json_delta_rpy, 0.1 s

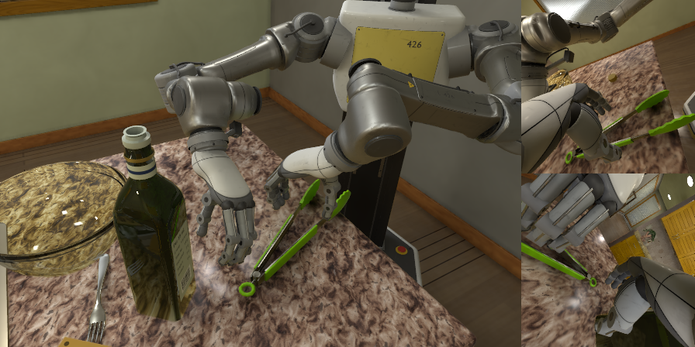R 762 -281 77, 31 -18 -93, 59 81 4, 71, tips 12 8 134, 25 95 135, 6 94 135, -11 95 131. L 637 -158 83, -7 2 -100, 28 96 0, 71, tips 11 -7 134, 25 -95 136, 6 -95 136, -11 -95 131. Camera 1213 -109 540, -80 -19 -56, -23 97 1

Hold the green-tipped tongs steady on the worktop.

{"right": {"position": {"x": 4.3, "y": 1.9, "z": -1.2}, "rotation": {"roll": -0.1, "pitch": 0.0, "yaw": 0.5}}, "left": {"position": {"x": 0.2, "y": -3.2, "z": -2.5}, "rotation": {"roll": -0.1, "pitch": 0.2, "yaw": -1.5}}}
